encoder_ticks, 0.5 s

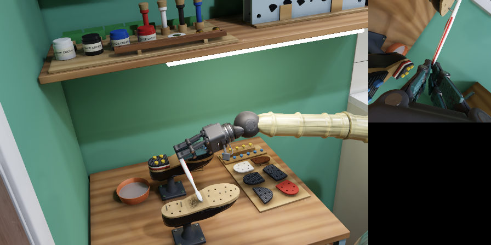R joints 93 25 99 103 -64 -24 -134, 695 271 205, 5 97 -23, -37 23 90, 7. Torso joints 400. Base. Camera -200 464 792, 86 -20 -46, -28 -96 -10
3106,2335,3172,3223,1324,1777,523,7,400,0,0,2048

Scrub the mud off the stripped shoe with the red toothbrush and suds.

3109,2300,3187,3171,1336,1756,499,0,400,0,0,2048
